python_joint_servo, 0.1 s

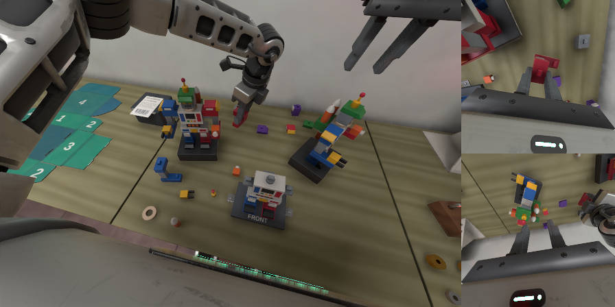R joints 117 40 -87 103 -76 99 -115, 434 -150 332, 21 0 -98, 1 100 0, 37. L joints 107 6 -124 73 -73 73 125, 522 62 116, 9 19 -98, 91 -42 1, 25. Torso joints 373. Base. Head 12 54. Camera 112 15 457, 58 12 -81, 21 -98 0
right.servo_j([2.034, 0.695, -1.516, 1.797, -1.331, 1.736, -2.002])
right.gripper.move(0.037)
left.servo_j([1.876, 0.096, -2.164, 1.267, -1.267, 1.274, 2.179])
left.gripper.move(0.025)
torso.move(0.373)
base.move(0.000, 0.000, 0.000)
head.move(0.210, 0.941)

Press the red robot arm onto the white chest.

left.servo_j([1.921, 0.136, -2.149, 1.407, -1.303, 1.243, 2.115])
left.gripper.move(0.001)
